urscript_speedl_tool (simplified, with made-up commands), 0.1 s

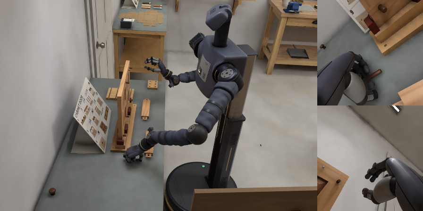R -33 940 1834, -100 -5 3, 5 -100 0, 22, tips 15 29 124, 24 65 125, 6 65 125, -10 40 66, -22 39 60. L -82 1272 1290, 0 100 0, 100 0 -4, 12, tips 17 -28 107, 18 -66 108, 6 -44 74, -10 -40 66, -21 -39 59. Base. Camera 1268, 3 56 82, 100 -5 0

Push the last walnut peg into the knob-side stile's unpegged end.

right: speedl(in_tool([0.000, 0.000, 0.000, 0.00, 0.00, 0.00]), a=5)
right: rq_move(197)
right: set_thumb([0.000, 0.000, 0.000])
right: set_index([0.000, 0.000, 0.000])
right: set_middle([0.000, 0.000, 0.000])
right: set_ring([0.000, 0.000, 0.000])
right: set_little([0.000, 0.000, 0.000])
left: speedl(in_tool([0.000, 0.000, 0.000, 0.00, 0.00, 0.00]), a=5)
left: rq_move(225)
left: set_thumb([0.005, -0.025, -0.006])
left: set_index([0.000, 0.027, -0.003])
left: set_middle([0.000, 0.000, 0.000])
left: set_ring([0.000, 0.000, 0.000])
left: set_little([0.000, 0.000, 0.000])
set_base([0.000, 0.000, 0.00])
